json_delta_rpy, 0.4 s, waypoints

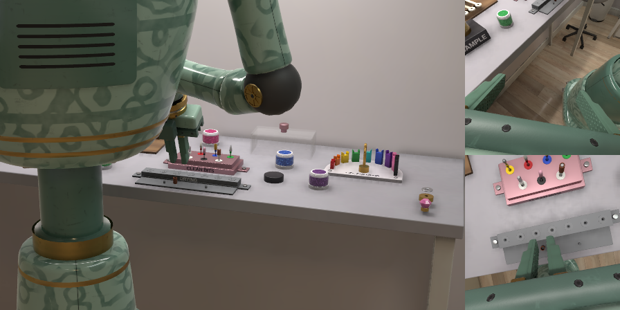R 328 -227 60, 33 -18 -93, -49 -87 0, 14. L 333 148 61, 9 -77 -63, -98 5 -20, 110. Base. Camera -1160 29 554, 92 -23 -31, -24 -97 2

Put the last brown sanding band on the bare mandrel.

{"right": {"position": {"x": -4.6, "y": 9.0, "z": -18.6}, "rotation": {"roll": 0.2, "pitch": 0.4, "yaw": 0.0}}, "left": {"position": {"x": 0.3, "y": -0.5, "z": -0.3}}, "base": {"forward": 0.2, "left": -0.1, "turn_left": 0.0}}
